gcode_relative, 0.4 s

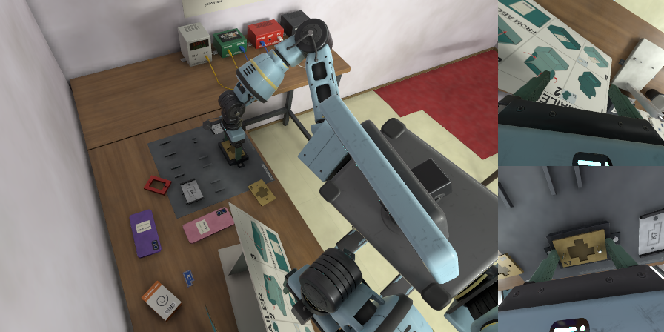R 204 -585 31, 1 0 -100, -18 -98 0, 87. L 431 23 267, 0 0 -100, 0 100 0, 110. Base. Camera 639 82 984, -37 -47 -80, -81 59 2

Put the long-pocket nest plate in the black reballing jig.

T1 G91 G1 X0.0 Y0.0 Z0.0 A0.0 B-0.2 C0.0 S99.1
